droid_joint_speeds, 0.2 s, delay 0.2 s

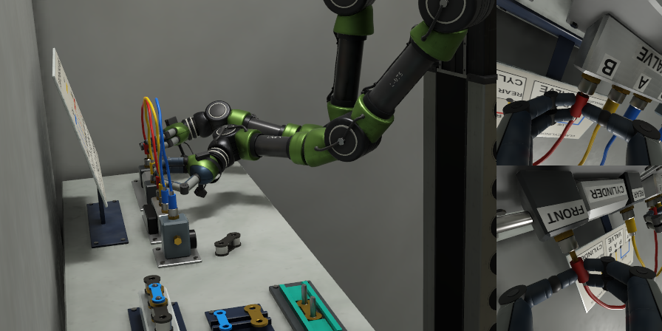R joints 44 -1 103 50 -42 -130, 580 -440 109, 88 46 -9, -42 86 29, 7, tips 0 -11 126, 12 13 131, -12 13 131. L joints -55 32 55 -75 -99 16, 621 -162 100, 99 10 -8, -12 95 -30, 7, tips 0 11 126, 12 -13 130, -12 -13 131. Torso joints 605. Base. Camera 1044 1613 648, -33 -90 -28, -93 36 -6

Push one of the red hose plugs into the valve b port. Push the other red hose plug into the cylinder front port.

[0.00, 0.00, 0.07, -0.06, -0.05, 0.08, 1.00, 0.000, -0.006, 0.005, 0.000, 0.000, 0.000, 0.000, 0.000, 0.000, 0.00, -0.01, 0.01, 0.00, 0.00, 0.00, 1.00, 0.000, 0.000, 0.000, 0.000, 0.000, 0.000, 0.000, 0.000, 0.000, 0.001, 0.000, 0.000, 0.00]
